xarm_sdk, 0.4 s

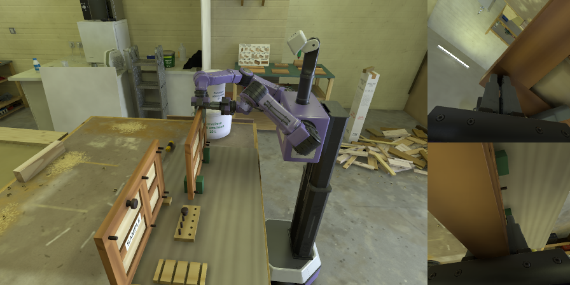R 554 11 284, 0 38 -93, -100 0 0, 28. L 525 -128 313, 100 0 0, 0 87 -50, 9. Base. Camera 363 1205 866, 9 -86 -51, -100 -10 0
right.set_servo_cartesian([554.0, 10.6, 283.7, -179.8, 22.2, -90.0])
right.set_gripper_position(257)
left.set_servo_cartesian([524.7, -127.8, 313.4, -89.9, 60.1, -90.2])
left.set_gripper_position(77)
base.move(0.0, 0.0, 0.0)

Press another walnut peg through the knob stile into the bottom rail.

right.set_servo_cartesian([556.6, 12.4, 270.6, -180.3, 22.9, -90.0])
right.set_gripper_position(165)
left.set_servo_cartesian([527.7, -127.1, 312.3, -89.9, 60.1, -90.0])
left.set_gripper_position(177)
base.move(0.1, 0.0, 0.0)
